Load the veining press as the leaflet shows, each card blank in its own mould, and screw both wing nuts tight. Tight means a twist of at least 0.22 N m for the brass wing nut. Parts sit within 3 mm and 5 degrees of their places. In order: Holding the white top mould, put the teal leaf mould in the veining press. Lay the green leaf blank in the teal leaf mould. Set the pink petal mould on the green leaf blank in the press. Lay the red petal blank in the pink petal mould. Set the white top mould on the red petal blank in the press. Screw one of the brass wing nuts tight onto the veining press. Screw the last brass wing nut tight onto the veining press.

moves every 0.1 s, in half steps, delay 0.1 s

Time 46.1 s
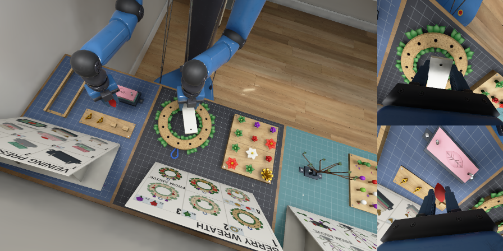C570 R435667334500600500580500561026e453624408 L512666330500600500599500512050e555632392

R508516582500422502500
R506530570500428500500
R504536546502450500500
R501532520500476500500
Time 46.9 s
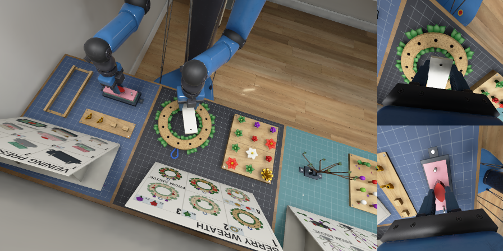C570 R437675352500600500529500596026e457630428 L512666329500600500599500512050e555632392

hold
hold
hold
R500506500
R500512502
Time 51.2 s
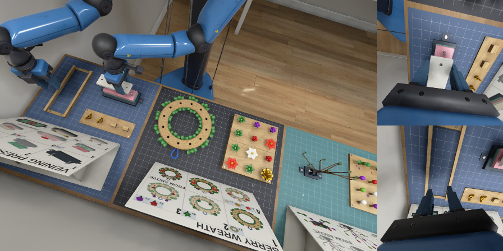C570 R377663344500600500600500505034e427615405 L444670351500600500470500405050e518623379

hold
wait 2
L509502494
L516504489500498502500
L516504489
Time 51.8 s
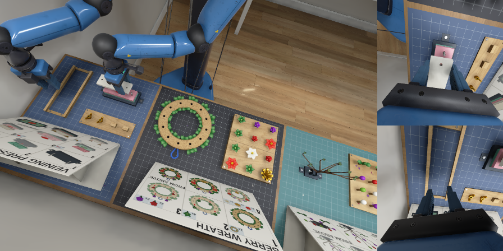C570 R377663344500600500600500505034e427615405 L445670351500600500470500405050e519623379

L515502491500500500500
L511500492
hold
L502504500
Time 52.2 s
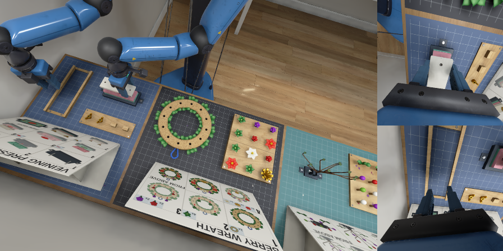C570 R377663344500600500600500505034e427615405 L448671348499600500471500404050e521624379

L500508500
L500512500
L500510500
hold
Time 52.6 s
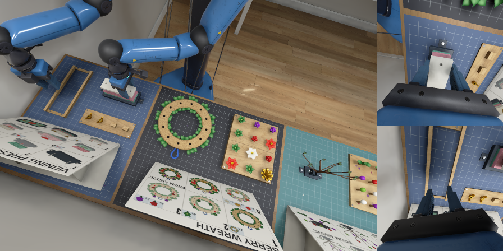C570 R377663344500600500600500505034e427615405 L448672348500600500471500404050e521624379

hold
L500500500
hold
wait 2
L502510500
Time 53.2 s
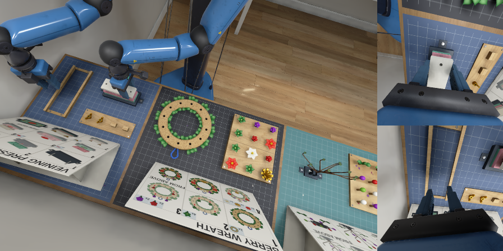C570 R377663344500600500600500505034e427615405 L448673348500600500471500404050e521625379

L502520500
L500520500
L500514500
L500508500
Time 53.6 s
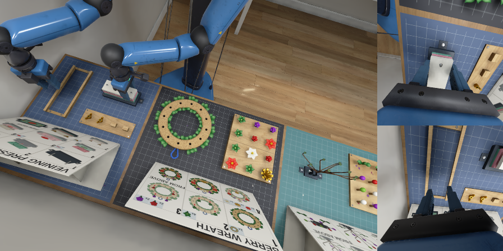C570 R377663344500600500600500505034e427615405 L448677348500600500471500404050e522625379

hold
hold
L500500500500500500510
hold
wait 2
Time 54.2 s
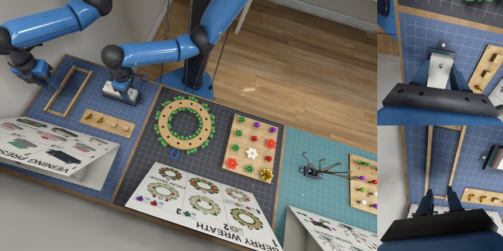C570 R377663344500600500600500505034e427615405 L448678348500600500471500404050e522625379

hold
hold
hold
hold
L502478500
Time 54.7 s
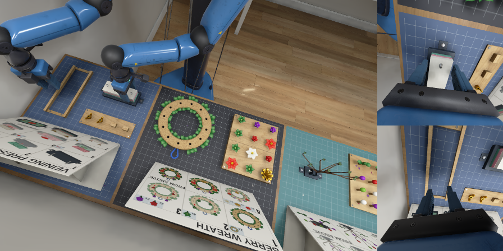C570 R377663344500600500600500505034e427615405 L448678348500600500471500404060e522625379

L504456499
L518436497
R504500497500502500488 L539430491
R518502487500510502500 L572452484
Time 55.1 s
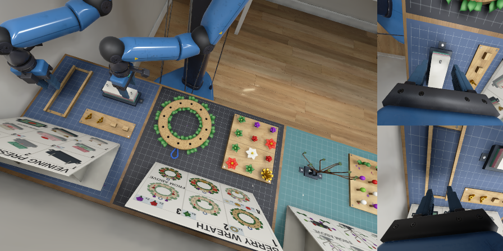C570 R377663344500600500600499505034e427615405 L451667348499600500471500404060e522625379

R536504474500522502500 L598482479
R560506457500534500500 L612504477
R576510444500546500500 L613514474
R585512437500552500500 L611516475
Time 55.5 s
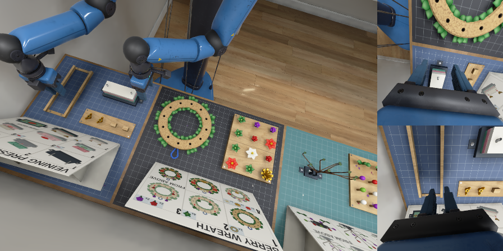C570 R386664337500600500599500485022e431615403 L472664343499600500471500404060e535629381

R586516436500554500500 L611514475
R576532444498552500500 L609510475
R558548458498546498500 L610504477
R532548476500528498500 L602502478
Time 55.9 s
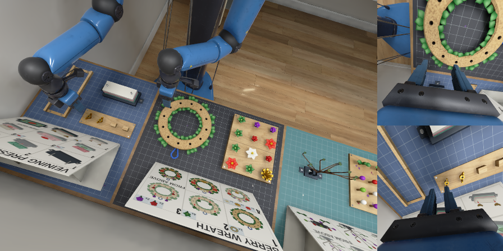C570 R404670324499600500585501448022e438614397 L496666337499600500471500404060e550632388

R511540492500512500500 L592502480
R500524500 L570500484
L547500490
L523500494
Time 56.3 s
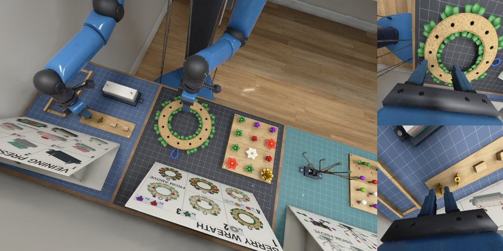C570 R406677322500600501580501440022e439613394 L513666334499600500471500404060e557632395

hold
R500500500
hold
hold
hold
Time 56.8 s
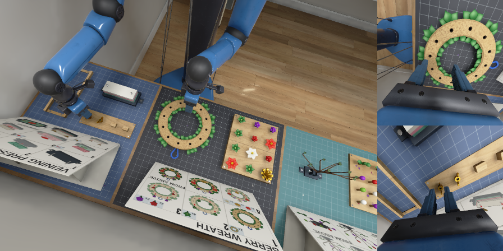C570 R406678322500600500580500441022e439613395 L515666333500600500471500404060e558632396

R500512500
R502524500
R502526500
R500522498
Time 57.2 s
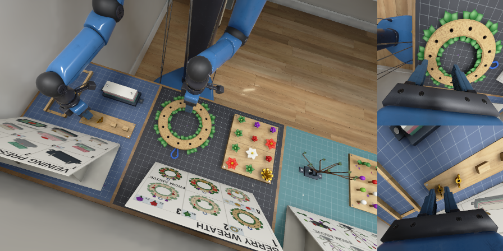C570 R407681322500600501580500441022e439613394 L515666333500600500471500404060e558632396

hold
R500502500
hold
hold
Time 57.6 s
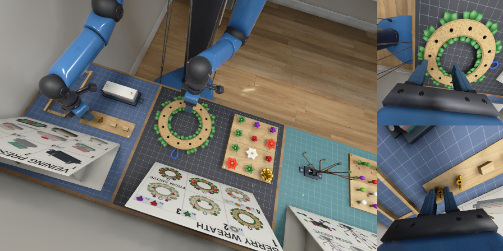C570 R407683322500600501580500441022e439612394 L515666333500600500471500404060e558632396

R500498500498500500478
hold
hold
hold
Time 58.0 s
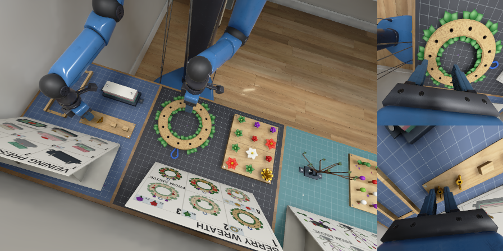C570 R407683322500600500580500441022e439613394 L515666333500600500471500404060e558632396

hold
hold
hold
hold
R500484500
